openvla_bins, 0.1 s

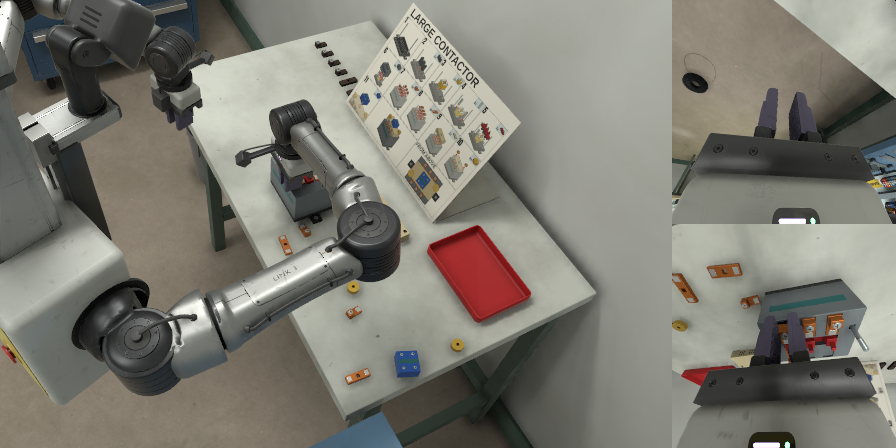R -96 -92 1395, -9 59 81, -46 -74 49, 13. L -326 -221 1380, -9 58 81, 74 58 -34, 18. Base. Camera 1188, 9 -58 -81

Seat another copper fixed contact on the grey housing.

128 129 129 128 128 128 19 128 128 128 128 128 128 48 128 128 128
